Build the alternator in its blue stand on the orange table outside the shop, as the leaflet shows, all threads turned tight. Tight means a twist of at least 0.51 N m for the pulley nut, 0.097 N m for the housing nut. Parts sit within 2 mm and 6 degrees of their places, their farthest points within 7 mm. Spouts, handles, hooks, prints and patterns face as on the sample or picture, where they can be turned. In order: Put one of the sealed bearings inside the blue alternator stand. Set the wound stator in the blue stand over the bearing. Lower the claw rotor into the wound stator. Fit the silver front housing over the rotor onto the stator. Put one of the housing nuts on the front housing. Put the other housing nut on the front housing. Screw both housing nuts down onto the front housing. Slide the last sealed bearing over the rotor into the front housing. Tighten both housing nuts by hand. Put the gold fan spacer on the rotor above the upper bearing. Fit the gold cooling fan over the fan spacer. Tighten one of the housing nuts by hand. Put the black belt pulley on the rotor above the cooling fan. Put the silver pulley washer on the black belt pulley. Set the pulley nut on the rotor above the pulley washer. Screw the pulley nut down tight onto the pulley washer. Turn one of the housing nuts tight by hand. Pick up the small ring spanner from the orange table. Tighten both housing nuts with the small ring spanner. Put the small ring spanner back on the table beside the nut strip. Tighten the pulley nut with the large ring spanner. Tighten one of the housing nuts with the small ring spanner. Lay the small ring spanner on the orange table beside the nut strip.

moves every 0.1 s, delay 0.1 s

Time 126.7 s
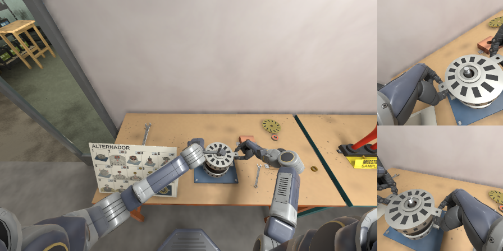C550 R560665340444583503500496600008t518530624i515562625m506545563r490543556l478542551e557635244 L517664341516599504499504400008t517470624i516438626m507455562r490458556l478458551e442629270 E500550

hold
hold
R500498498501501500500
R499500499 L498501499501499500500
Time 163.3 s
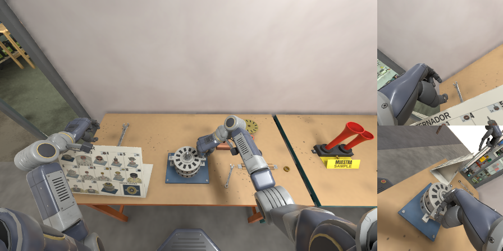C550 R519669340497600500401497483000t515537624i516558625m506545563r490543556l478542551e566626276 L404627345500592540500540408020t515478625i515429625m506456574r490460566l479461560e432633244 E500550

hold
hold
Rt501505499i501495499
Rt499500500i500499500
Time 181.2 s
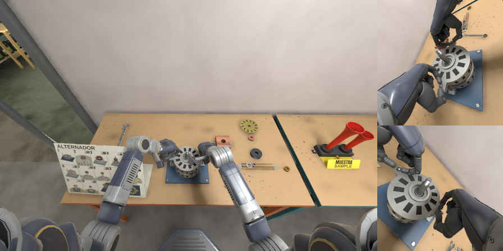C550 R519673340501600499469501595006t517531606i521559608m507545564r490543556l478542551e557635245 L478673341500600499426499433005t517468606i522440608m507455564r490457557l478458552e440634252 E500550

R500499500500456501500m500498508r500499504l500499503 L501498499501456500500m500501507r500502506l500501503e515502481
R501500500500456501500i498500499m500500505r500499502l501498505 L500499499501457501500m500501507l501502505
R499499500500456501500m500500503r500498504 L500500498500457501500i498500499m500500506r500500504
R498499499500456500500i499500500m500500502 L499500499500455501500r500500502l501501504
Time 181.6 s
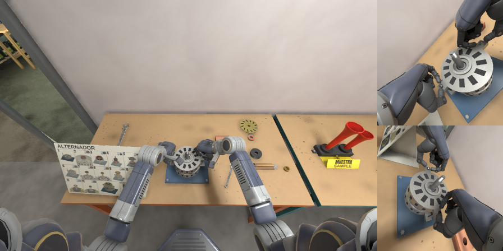C550 R519673341501600500418501557007t517531606i519563608m507543572r490541560l478540556e562633256 L478673341500600499481499402006t517468606i520437609m507457570r490459562l478460555e445635244 E500550

R498499499500454500500l500500502 L499499499501453501500r500500502l500500502e503499524
R498499499499450500500r500500502 L499499498501450501500l500500502
R499499499499447501500e506468556 L501499498501447500500r500501501
R499499498500446501500r500501501 L500498499500445500500m500500501r500501501
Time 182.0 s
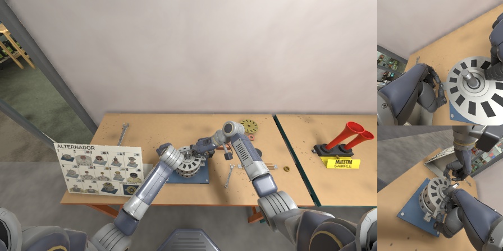C550 R518673341501600499400501491007t517531606i518563608m507543574r490539565l479539559e568625275 L478673340500600499548499412006t517468606i518438608m507456573r490459565l478461559e446634252 E500550

R499499498500454501500 L500498499500452501500
R498498499500475501500 L500498498500473501500
R499498498500492500500 L500499497
hold
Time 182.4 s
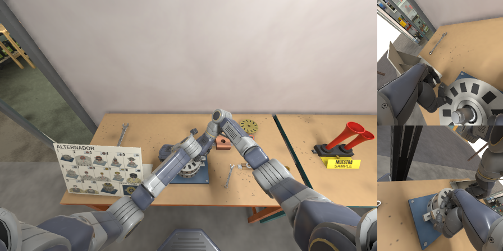C550 R518673340500600499425500434007t517531606i518563608m507543574r490540566l479539560e565614291 L478673339500600500591500458006t517468606i518438608m507456574r490460566l478461560e453630267 E500550

hold
R500500499
Rt500502500i500497500 Lt500498500i500502500
R500502501t500505500i500495500 L499502501t500496500i500505500
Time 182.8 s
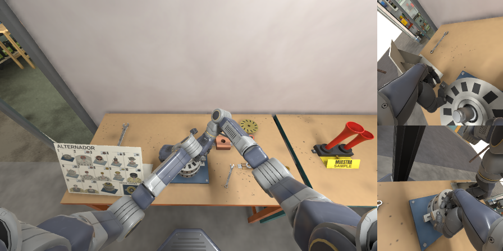C550 R518673340501600499425500433007t517531606i518563608m507543574r490540566l479539560e565614293 L478673339500600500591500459006t517468606i518438608m507456574r490460566l478461560e453630268 E500550

R500504500i501495500 L499503502500500499500
Ri501495500 Lt500497500i500505500
Rt500497500i501495500 L500500499t500501500i500505500
R500500498t500500499i500498498 Lt501503500i501505500
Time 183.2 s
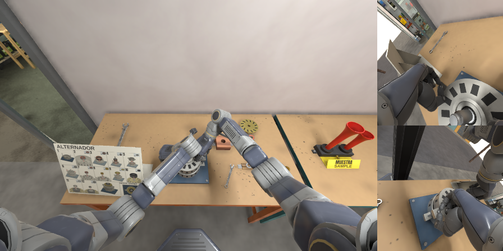C550 R518674340501600499425500434000t517535606i519558608m507543574r490540566l479539560e565614292 L478674340500600499591499459000t517465606i518443608m507456574r490460566l478461560e453630268 E500550

R501501499501502500500t501502498i500497497m500500498r500500498l500500498 L500500499500502500500t501500499i501502498
R502501500501519500500t501504498i500497498m500500497r500500497 L500501500500519500500t501496498i501504497m500500497r500500498l500500498
R502500499500541500500m500500497l501500497 L500501500500541500500r500500497l501500497
R502500499500552500500t501504499i501495498m500500497r500501498l501501498e513531452 L499500499500552500500t501494498i501505498m500500497
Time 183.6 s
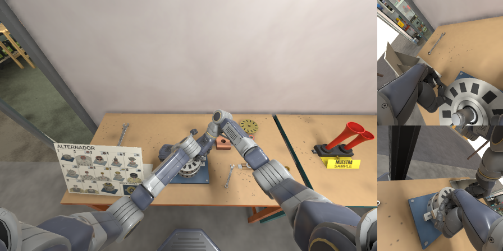C550 R518674340501600500418501442000t518535605i519557607m507543572r490540564l478539558e567616289 L478674340501600499586499449001t518466606i519444607m507456574r490460565l478461559e452631265 E500550

R501500499500554500500m500500497r499501498l501501498 L499501499500554500500i501506497m500500497r500500497l501499497
R501500498500551500500t501505498i501494497m500500497r499501498l500501498 L499501500500551500500t500493497i501507497m500500497r500500497
R501501498500547500500t501506498i501493497r500501497l500500498 L499501499501547500500t500492496i501508496m500500497r500500497l500500498
R501501498501544500500t502507497i502492496m500501498l500500498 L499501499501545499500m500500497r500499497l500500498
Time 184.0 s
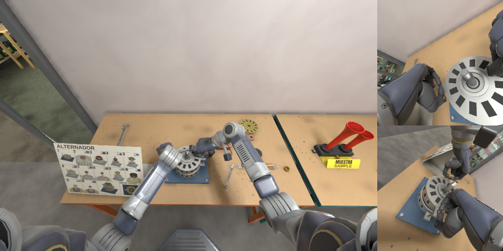C550 R519674341501600500401501515000t517535606i518557608m507543568r490541561l479540555e568628268 L478674341500600498526498404000t518466606i519444608m507456569r490460561l479460555e445634248 E500550

R500501498501544500500 L499501500501544499500t500491496i501509495m500500497l500500498
R500501498500544500500t503508497i502491495m500501498r500501498l500501498 L499501500501543500500
R499501498500543500500 L499501500500543500500m500500497r499499498l500499498
R499501498500543500500t503509496m500500498r499501498e485503477 L499501500500543500500
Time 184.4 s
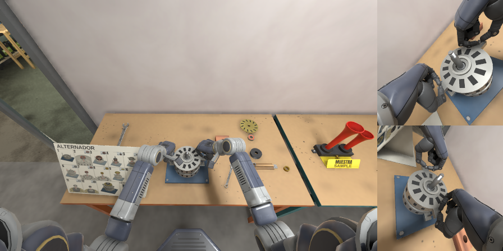C550 R519674341500600500431500573000t516535606i520556608m507545566r490542558l479540553e561634252 L478673341500600499462500407000t518466606i519444608m507456566r491459558l479460553e445635245 E500550

R499501498500541500500 L499501500500542499500e486495528
R498500498501527500500 L499501500500528499500t500490495m500499499r500499499l500499499
Rt504509496i500491495m500500499r500500499l500501499
L498501500
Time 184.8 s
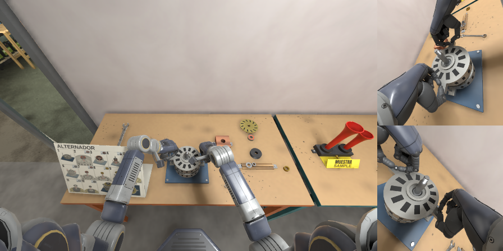C550 R520674341500600500479500598000t515535606i520556608m507545564r490543557l478541552e557635245 L479674342500600499419500441000t518466606i519444608m507456563r490458557l478459551e441633255 E500550

hold
R498501499500500499500t503507497i501493496 Lt500492496i501508496r500499500
Rt501503499i500497499 L498501500500500500500t500497499i501503499
Rt500499500i500501500 Lt500501500i500499500r500501500
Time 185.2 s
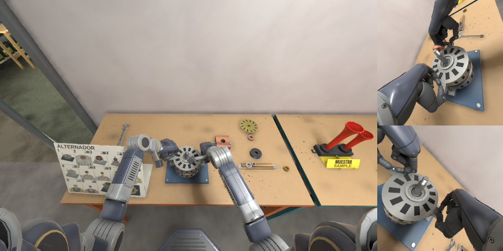C550 R520674341500600501480499598000t516535606i519556608m507545563r490543556l478542551e557635245 L478674342500600499419500442001t518465606i519444608m507455563r490457556l478458551e441633255 E500550

R497499499499500500500t500498500i500502500 L498499500t500502500i500498500r500501500
R497498498499498500500t500496501i500504500 L497498500501498500500t500504500i499496500
R497497499500483499500t500495501i500504500 L498497499501483500500t500504500i499496500
R499498499500466500500t500498500i499505500m500499504r500498502l501498502 L499498498500466500500t500501500i500495500m500501504r500501504l500501503
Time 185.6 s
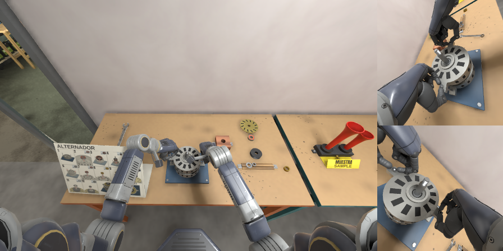C550 R519673341500600499479501598003t516533606i519558608m507545563r490543556l478542551e557635245 L478673342500600500419500441004t518468606i518442608m507455563r490458556l478458551e441633254 E500550

R501498499500458500500t501500500m500499507r500498506l500499503e513497519 L501498497500458500500i500497500m500502507
R501499499500456501500t502501500m500499507l500499504 L501499498500456501500m500502507r500502504l501502506
R501500500499456501500m500500506 L501500498500457501500m499500506r500501505
R499500501499457501500r500500502l501498504 L500500499501457500500m499499504l500500503
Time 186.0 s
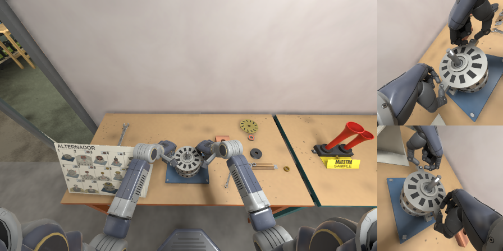C550 R519673341501600500430501571007t516531607i518563608m507543570r490541561l478541554e561634252 L478673342500600499464499407006t518469606i518437608m507457569r490460560l478460555e445635245 E500550

R499499501500457500500r500500502 L499500499501457500500m500499503r500499503l500500502
R498499499500455500500m499500501r500500502l501499503 L499499499501455500500r500500502e503499520
R498499498500451501500r500500502 L499499498500450500500r500500502
R499499498500447501500m500500501r500500502 L500499498500445500500l500500501
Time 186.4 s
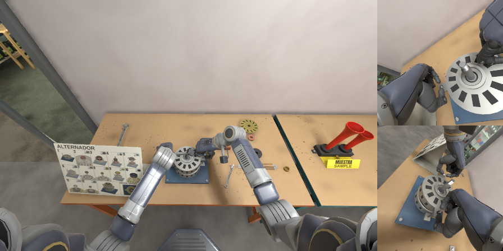C550 R518673341501600499401501513007t517531607i518563608m506543573r490541564l479539558e568628269 L477673341500600500527500404006t518469606i518437608m506457574r490460565l478460559e446635247 E500550

R499499499500444501500 L500499499500444500500
R498498499500451501500 L501498499500451500500
R498498499500472500500 L500498498500471501500
hold
